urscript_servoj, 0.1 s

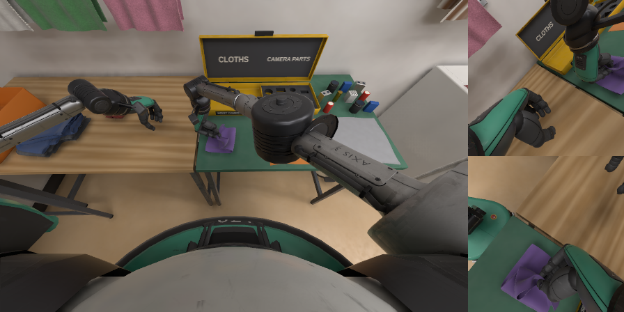R joints 73 -23 -101 18 87 -73 -44, 493 78 39, -4 -61 -79, 4 79 -61, 0, tips 16 31 124, 20 46 124, 3 44 124, -13 47 122, -28 49 110. L joints 34 71 -45 112 55 -51 25, 483 290 128, 0 1 -100, -97 26 1, 27, tips 15 -26 124, 21 -67 126, 4 -67 125, -13 -68 122, -27 -70 109. Torso joints 327. Base. Head 0 57. Camera 90 0 567, 50 0 -87, 0 -100 0
servoj([1.2798, -0.4057, -1.7603, 0.3143, 1.5126, -1.2734, -0.7597]) # right
rq_move(255) # right
set_thumb([0.016, 0.031, 0.124]) # right
set_index([0.020, 0.046, 0.124]) # right
set_middle([0.003, 0.044, 0.124]) # right
set_ring([-0.013, 0.047, 0.122]) # right
set_little([-0.028, 0.049, 0.110]) # right
servoj([0.5996, 1.2425, -0.7916, 1.9490, 0.9651, -0.8869, 0.4401]) # left
rq_move(184) # left
set_thumb([0.015, -0.026, 0.124]) # left
set_index([0.021, -0.067, 0.126]) # left
set_middle([0.004, -0.067, 0.125]) # left
set_ring([-0.013, -0.068, 0.122]) # left
set_little([-0.027, -0.070, 0.109]) # left
set_torso([0.327])
set_base([0.000, 0.000, 0.0000])
set_head([0.0008, 0.9994])

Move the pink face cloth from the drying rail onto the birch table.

servoj([1.2901, -0.3174, -1.7485, 0.4600, 1.5142, -1.2453, -0.7089]) # right
set_thumb([0.016, 0.040, 0.121]) # right
set_index([0.021, 0.052, 0.124]) # right
set_middle([0.004, 0.054, 0.124]) # right
set_ring([-0.013, 0.058, 0.123]) # right
set_little([-0.029, 0.060, 0.110]) # right
servoj([0.6001, 1.2415, -0.7917, 1.9490, 0.9643, -0.8881, 0.4404]) # left
rq_move(185) # left
set_thumb([0.014, -0.026, 0.124]) # left
set_ring([-0.013, -0.067, 0.122]) # left
set_little([-0.027, -0.070, 0.110]) # left
set_base([0.000, 0.000, 0.0001])
